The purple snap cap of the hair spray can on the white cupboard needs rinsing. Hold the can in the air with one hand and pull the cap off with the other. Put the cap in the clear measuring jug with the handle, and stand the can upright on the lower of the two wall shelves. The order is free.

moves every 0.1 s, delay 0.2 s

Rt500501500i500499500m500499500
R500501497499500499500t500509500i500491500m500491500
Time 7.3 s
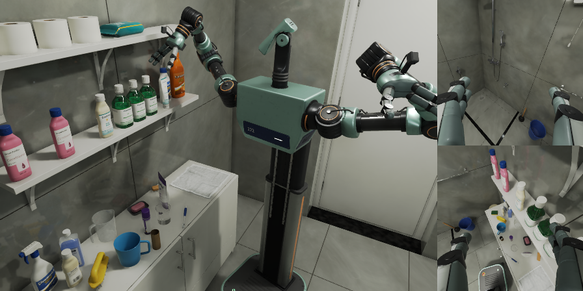C528 R440573573445573460442500581126t500425646i512574647m488574647e486580656 L610561404506529405401493491126t500575645i512426647m488426647e670590466

R498504492499501497500t500512500i500488500m500488500
R496511482497502493500t500511500i500489500m500489500 L500499501
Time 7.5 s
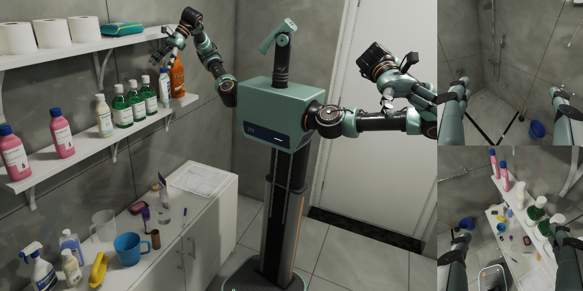C528 R440573572445573460442501581126t500426646i512573647m488573647e486580656 L610561404506529405401493491126t500575645i512426647m488426647e670590466

R494517472495503488500t500508499i500490499m500490499
R493523463494504485500t500507500i500489500m500489500
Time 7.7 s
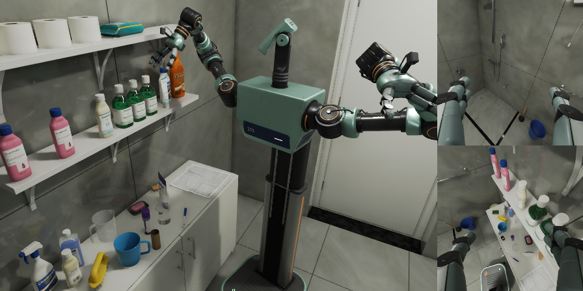C528 R440574570446574460443503582112t500435646i512564647m488564647e486579655 L609561404506529405401493491126t500575645i512426647m488426647e670590466

R491526459493504484500t500506500i500489500m500489500
R492529456492505483500t500506500i500495500m500495500
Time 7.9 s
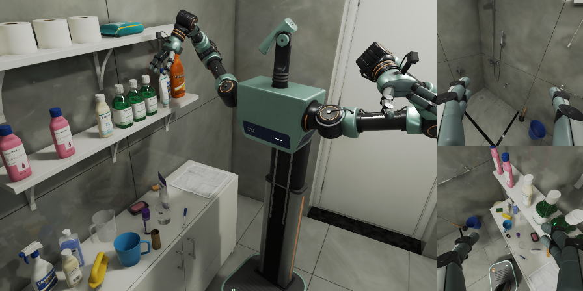C528 R439578564453578458445512583101t500439646i512558647m488558647e485576653 L610561404506529405401493491126t500575645i512426647m488426647e670589467

R493530457492505483500t500507500i500496500m500496500
R493531459491506483500t500504500i500500499m500500499
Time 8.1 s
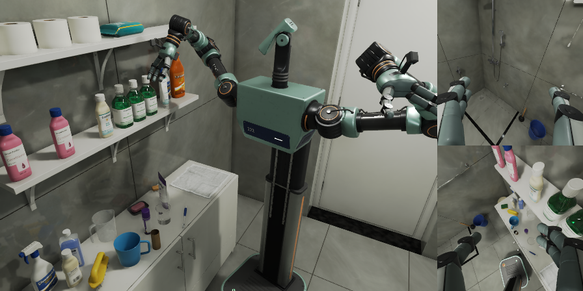C528 R437584554461581455450522584091t500443646i512551647m488551647e484571650 L609561404506529405401493491126t500575645i512426647m488426647e670590467

R494532461491506483500t500505501i500492500m500492500
R495533463491506484500t500500499i500498500m500498500
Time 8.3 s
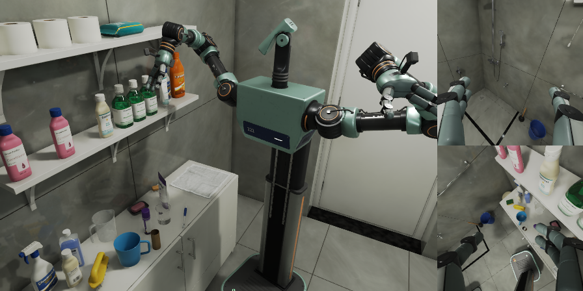C528 R436591545470583453457532584086t500447646i512550647m488550647e482566645 L609561404506529405401493491126t500575645i512426647m488426647e670589467

R495534464491507484500t500501499i500498500m500498500
R496535465490507484500t500513499i500491500m500491500
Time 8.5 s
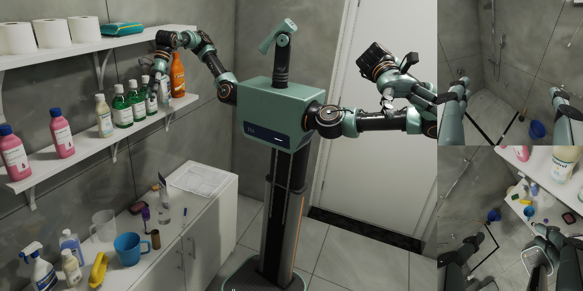C528 R435598537478583449466542584081t500449646i512547647m488547647e478563641 L609561404506529405401493491126t500575645i512426647m488426647e670590467

R496535468491507484500t500502500i500501500m500501500
R497536470491508484500
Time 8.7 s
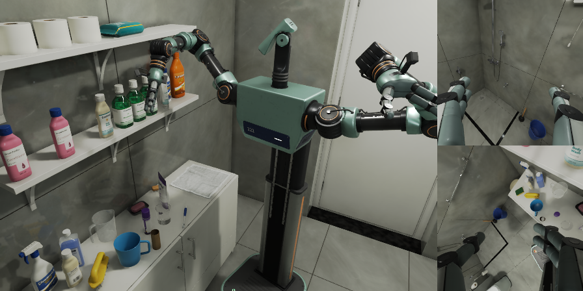C528 R434606529485582445476551582080t500449645i512547647m488547647e474561636 L609561404506529405401493491126t500575645i512426647m488426647e670590467

R497537472490509485500
R498537475490509485500i500503500m500503500
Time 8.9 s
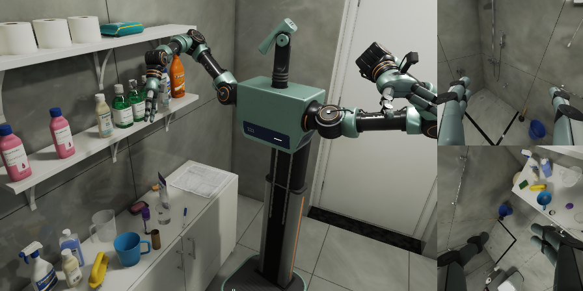C528 R433613522491580440486558580072t500455645i512544647m488544647e469561632 L609561404506529405401493491126t500575645i512426647m488426647e670590467

R498538478490509485500
R498539482490510486500
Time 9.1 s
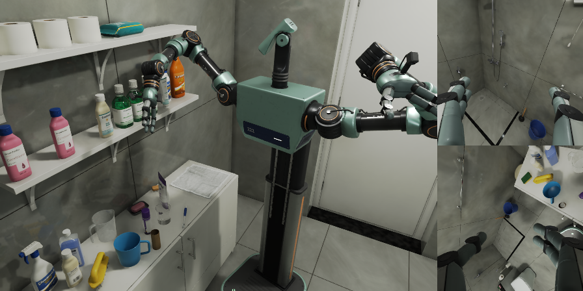C528 R432621516496576435498565576078t500451645i512547647m488547647e465561627 L609561404506529405401493491126t500575645i512426647m488426647e670590467

R500538485490510487500
R501539488490511486500
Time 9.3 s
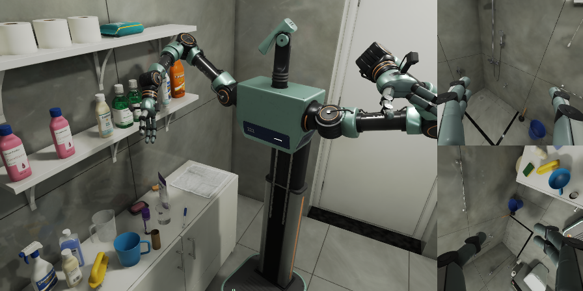C528 R432629511500572431510569572080t500451645i512548647m488548647e460564624 L609561404506529405401493491126t500575645i512426647m488426647e670589467

R500537492491511487500
R501538496491512487500
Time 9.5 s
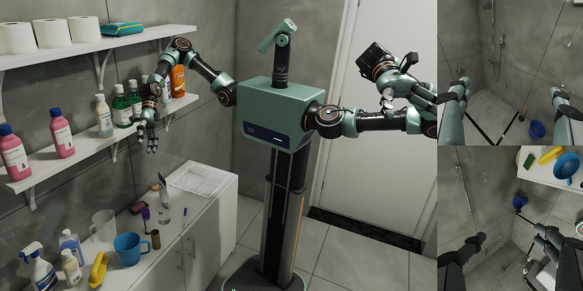C528 R432637508501567426522572565080t500451645i512548647m488548647e455569622 L609561404506529405401493491126t500575645i512426647m488426647e670590467

R501538499491512487500
R501536503491512488500
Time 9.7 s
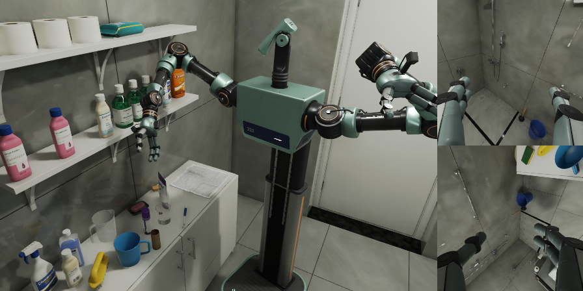C528 R432645506501562421535574558080t500451645i512548647m488548647e452574621 L609561404506529405401493491126t500575645i512426647m488426647e670590467

R501536507491513489500
R502529508492511491500
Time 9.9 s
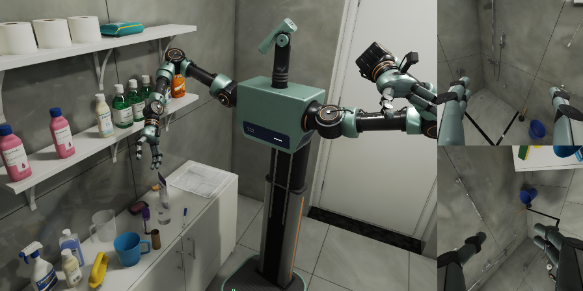C528 R432653506500556417547573550080t500451645i512548647m488548647e449581622 L609561404506529405401493491126t500575645i512426647m488426647e670590467

R502520507495508494500
R502514507497506496500
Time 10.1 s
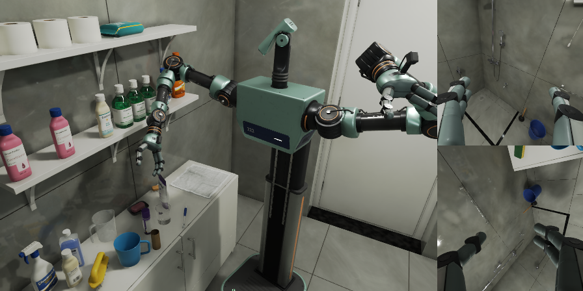C528 R432661507496551414557572540080t500451645i512548647m488548647e447590625 L609561404506529405401493491126t500575645i512426647m488426647e670590467

R502512506497505496500e502519509 L502500500e499502497
R502512505497505496500e504523511 Le501499502
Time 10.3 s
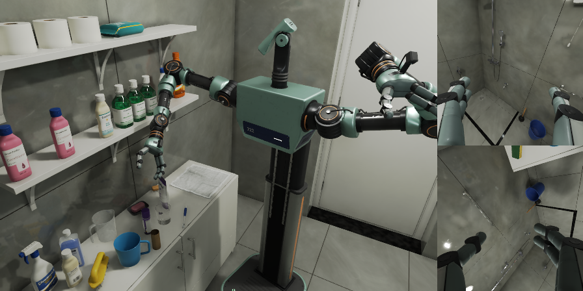C528 R432664508494548413561571535080t500451645i512548647m488548647e447596627 L609561404506529405401493491126t500575645i512426647m488426647e670590467

R502515507497507495500
R502522513495510493500
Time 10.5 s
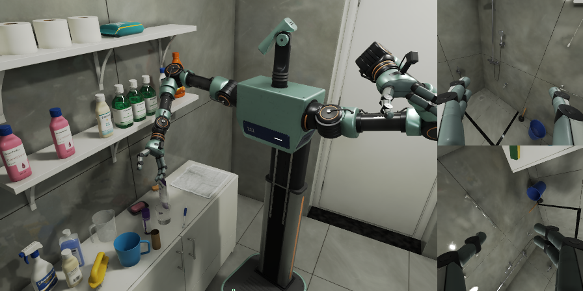C528 R432667509492546412565570531080t500451645i512548647m488548647e447600629 L609561404506529405401493491126t500575645i512426647m488426647e669590465

R503528518493513491500
R503531520493515491500 Le499501498
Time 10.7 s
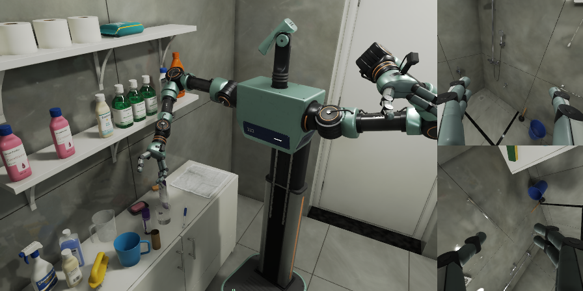C528 R432671511489545411569568525080t500451645i512548647m488548647e448605631 L609561404506529405401493491126t500575645i512426647m488426647e670590467

R503531521493516490500e528547521
R502529521494517490500e529540518
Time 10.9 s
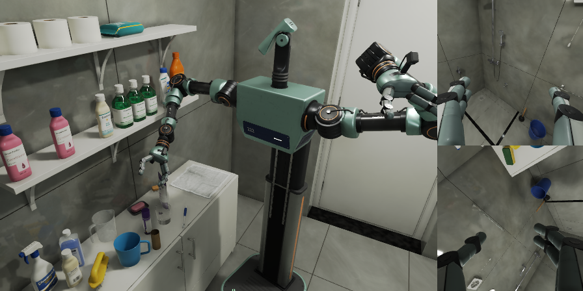C528 R432677514483541410576564514080t500451645i512548647m488548647e452615636 L609561404506529405401493491126t500575645i512426647m488426647e670590466

R501527522495517491500e532537516
R501527521496516491500
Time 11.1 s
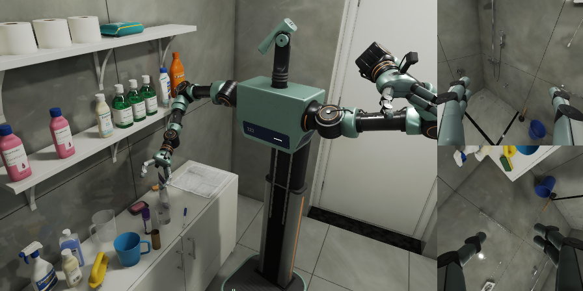C528 R432684519475538411581559502080t500451645i512548647m488548647e458626641 L609561404506529405401493491126t500575645i512426647m488426647e670590466

R500527521496516491500
R498526520496517490500
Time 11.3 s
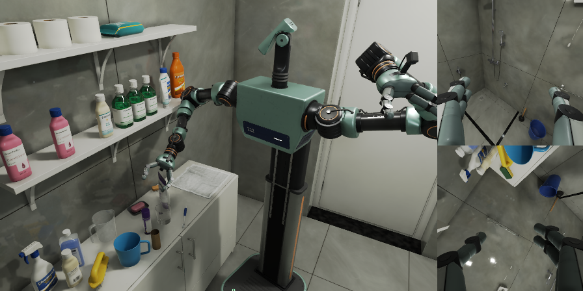C528 R432689523466537413584553490080t500451645i512548647m488548647e465634644 L609561404506529405401493491126t500575645i512426647m488426647e670590466

R498525520497517490500
R497525520497517491500
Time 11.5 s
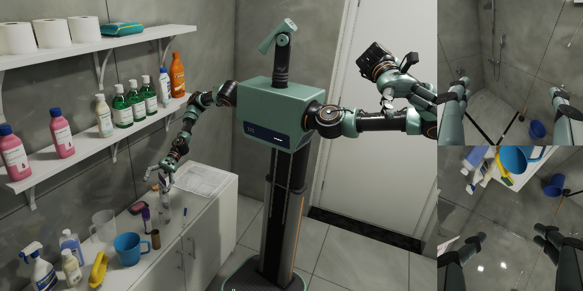C528 R432695527459537417586547478080t500451645i512548647m488548647e473642647 L609561404506529405401493491126t500575645i512426647m488426647e670590466

R496525519497517491500
R495525519498517490500
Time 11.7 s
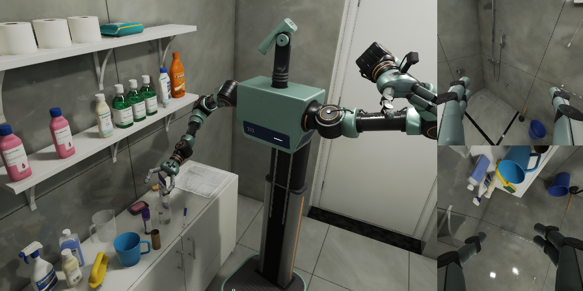C528 R431701532451538421585540466080t500451645i512548647m488548647e481648648 L609561404506529405401493491126t500575645i512426647m488426647e670590466

R495525518498516490500
R494525517498517491500
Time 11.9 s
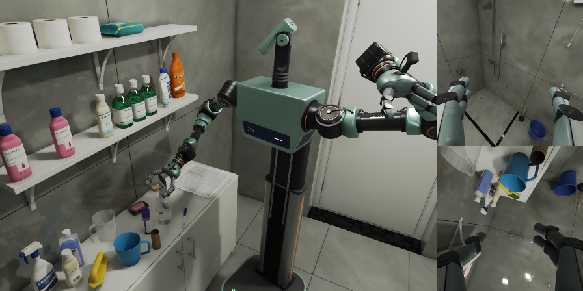C528 R430706536444540427583533455080t500451645i512548647m488548647e488654648 L610561404506529405401493491126t500575645i512426647m488426647e670590466

R494526516497518491500
R495526515497517490500
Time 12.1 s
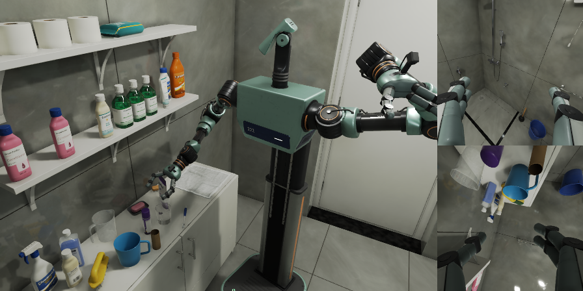C528 R428712539439543433579527445080t500451645i512548647m488548647e493658647 L610561404506529405401493491126t500575645i512426647m488426647e670590466

R495526515498517490500
R494526514498517490500
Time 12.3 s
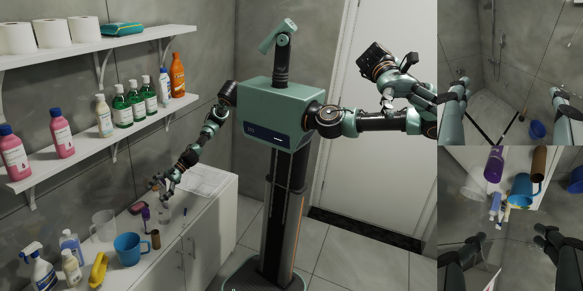C528 R427717543434546441573520435080t500451645i512548647m488548647e499663644 L609561404506529405401493491126t500575645i512426647m488426647e670590466

R495527513498517490500
R495527511499517490500
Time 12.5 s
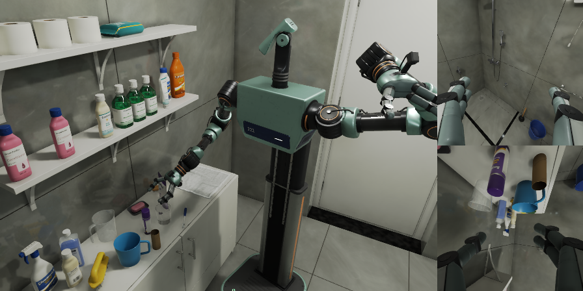C528 R426723546431550448565514426080t500451645i512548647m488548647e504666642 L610561404506529405401493491126t500575645i512426647m488426647e670590466

R495527510499517490500
R496525508499515491500
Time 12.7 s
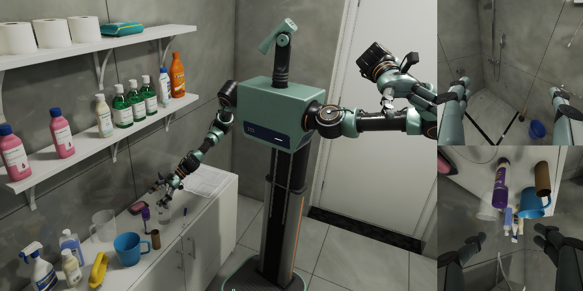C528 R425729549428554456557508418080t500451645i512548647m488548647e507670638 L610561404506529405401493491126t500575645i512426647m488426647e670590466

R497521507499513492500
R499514505499510494500
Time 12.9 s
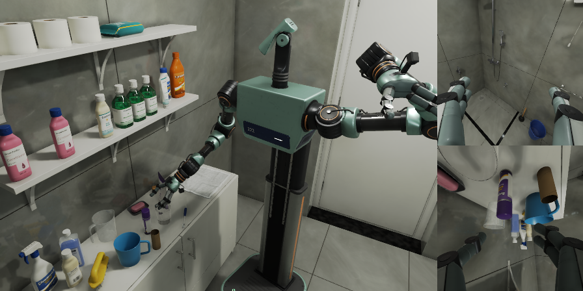C528 R424735551428559464547504412080t500451645i512548647m488548647e509674634 L610561404506529405401493491126t500575645i512426647m488426647e670590466

R500508504500506496500
R500504502
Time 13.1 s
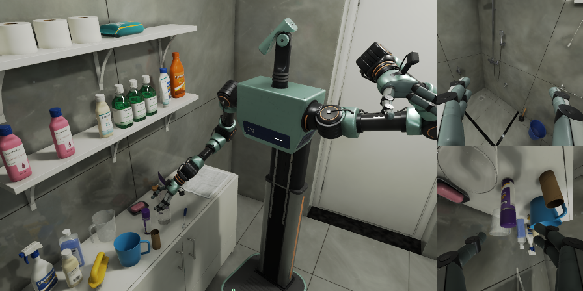C528 R423739552428563470539501408080t500451645i512548647m488548647e511677630 L610561404506529405401493491126t500575645i512426647m488426647e670590466

hold
hold
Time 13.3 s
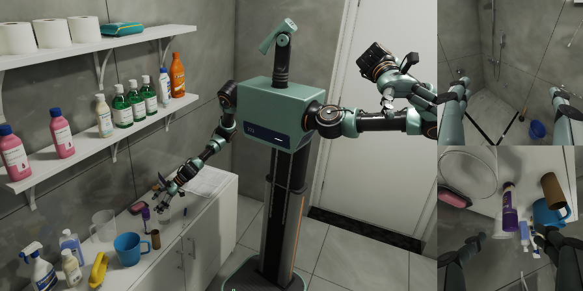C528 R423741552429565473536500407080t500451645i512548647m488548647e511678628 L610561404506529405401493491126t500575645i512426647m488426647e670590466

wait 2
R500499501
R500498501
hold
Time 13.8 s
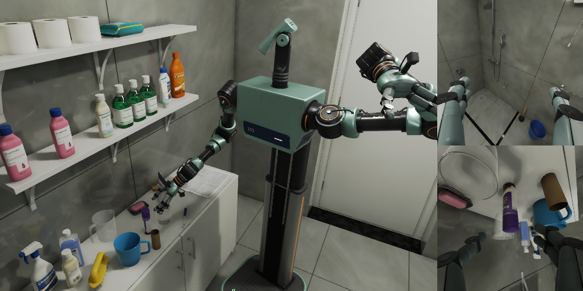C528 R423741552429565473536500407080t500451645i512548647m488548647e511678628 L610561404506529405401493491126t500575645i512426647m488426647e670590466

R500499501
hold
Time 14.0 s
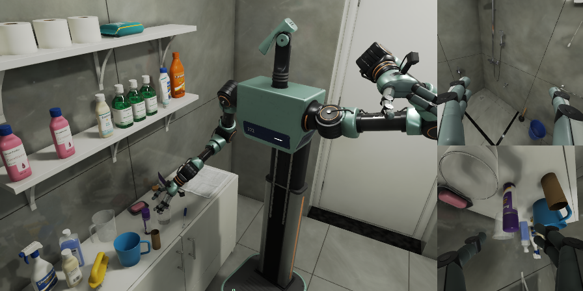C528 R423740553429565473536501407080t500451645i512548647m488548647e511678628 L610561404506529405401493491126t500575645i512426647m488426647e670590466

hold
R498505500t500507500i500494500m500494500
R496511499499500500500t500513500i500488500m500488500
R493521497
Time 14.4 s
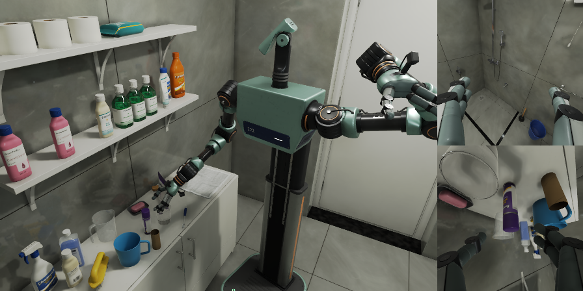C528 R423740553429565473536501407080t500451645i512548647m488548647e511678628 L610561404506529405401493491126t500575645i512426647m488426647e670590466

R490530495t500504500i500497500m500497500
R486535494t500514497i500489498m500489498
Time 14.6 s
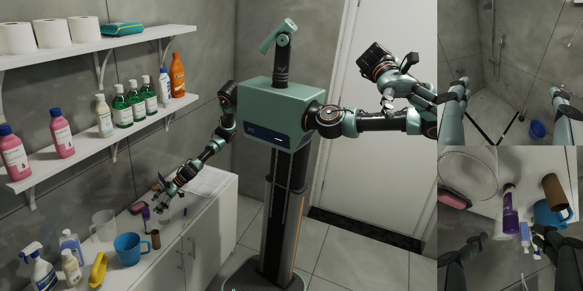C528 R422743552429564473536500407070t500456646i512543647m488543647e511678627 L610561404506529405401493491126t500575645i512426647m488426647e670590466

R483533493t500504499i500496499m500496499
R483524494t500514497i500488498m500488498
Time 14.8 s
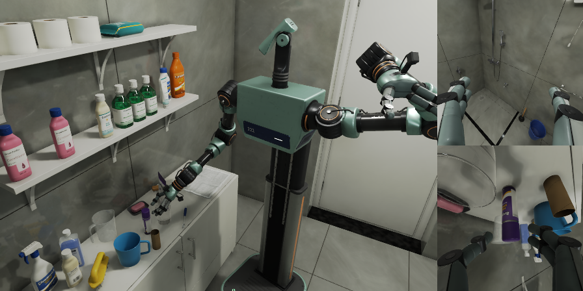C528 R420749551429564472536500407058t500462646i512538647m488538647e510681623 L610561404506529405401493491126t500575645i512426647m488426647e670590466

R485516495t500495501i500502501m500502501
R489510497
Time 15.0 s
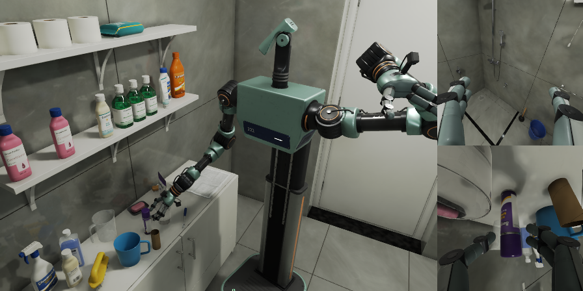C528 R417756550428564472536500407047t500469644i512533646m488533646e508683617 L610561404506529405401493491126t500575645i512426647m488426647e670590466

R493506498t500492502
R496503499
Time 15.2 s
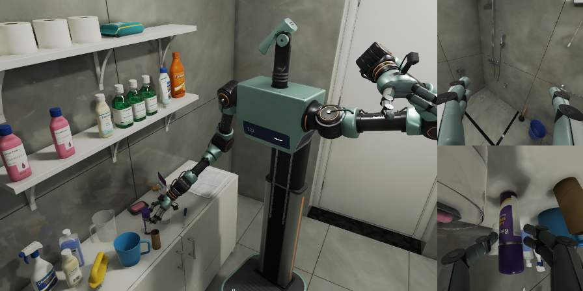C528 R413760548429564472536500407040t500472644i512529645m488529645e506685613 L609561404506529405401493491126t500575645i512426647m488426647e670590466

hold
hold
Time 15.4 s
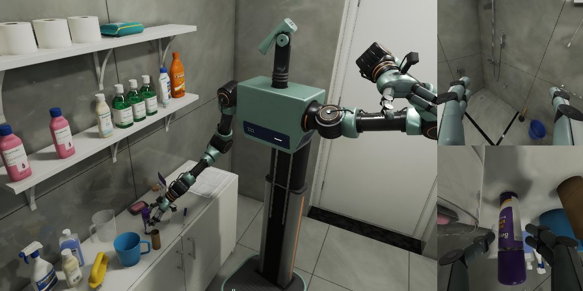C528 R412761548429564472536500407051t500465645i512534647m488534647e505685611 L609561404506529405401493491126t500575645i512426647m488426647e670590466

Rt500504500i500496500m500496500
Rt500512500i500488500m500488500
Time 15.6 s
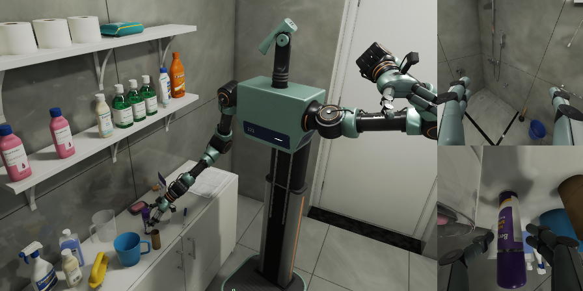C528 R411762547429564472536500407053t500464646i512534647m488534647e504685611 L610561404506529405401493491126t500575645i512426647m488426647e670590466

Rt500512500i500488500m500488500
Rt500502500i500499500m500499500
Rt500508497i500495498m500494498
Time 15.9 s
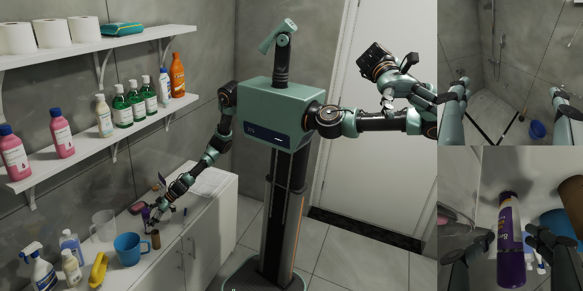C528 R411762548429564472536500407046t500468646i512531647m488531647e504685611 L610561404506529405401493491126t500575645i512426647m488426647e670590466

Rt500521492i500485495m500485495
Rt500531486i500476491m500476491
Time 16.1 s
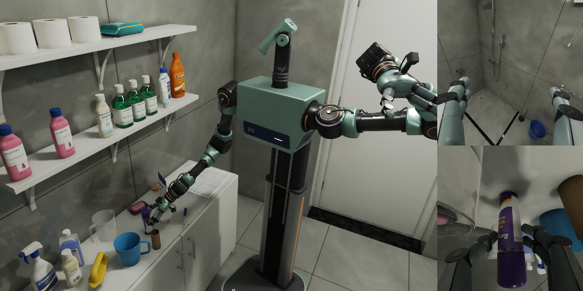C528 R411761548429564472536500407038t500471646i512527647m488527647e504685611 L610561404506529405401493491126t500575645i512426647m488426647e670590466

Rm500476492
Rt500530487i500475491m500475491
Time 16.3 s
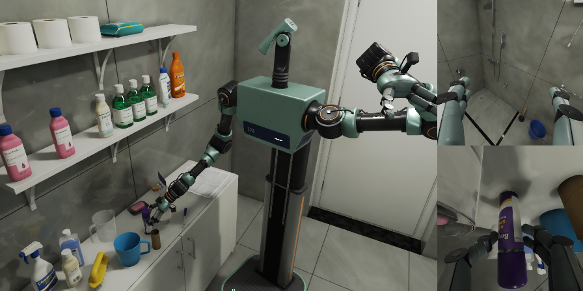C528 R411762548429564472536500407036t500473645i512526646m488527646e504685611 L609561404506529405401493491126t500575645i512426647m488426647e670590466

hold
hold
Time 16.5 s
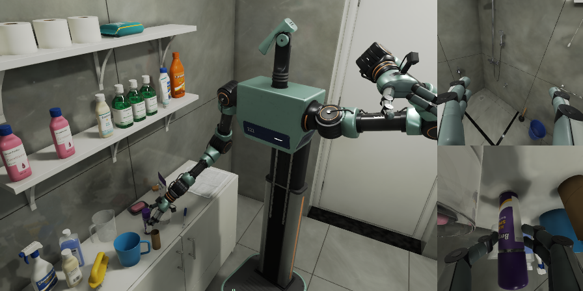C528 R411762548429564472536500407035t500474644i512526646m488526646e504685611 L609561404506529405401493491126t500575645i512426647m488426647e670590466

R500493501 L496503500501501501500t500492500i500509500m500509500
R500484500 L491509498503503502500t500488500i500512500m500512500
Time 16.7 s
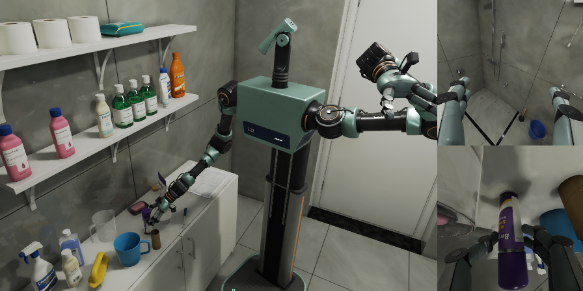C528 R411762548429564472536500407035t500474644i512526646m488526646e504685611 L609561404506529405401493491126t500575645i512426647m488426647e670590466

R500470498500499500500 L482519496507506504500t500489500i500511500m500511500
R501459494500497500500 L474527493510509506500t500491500i500511500m500511500
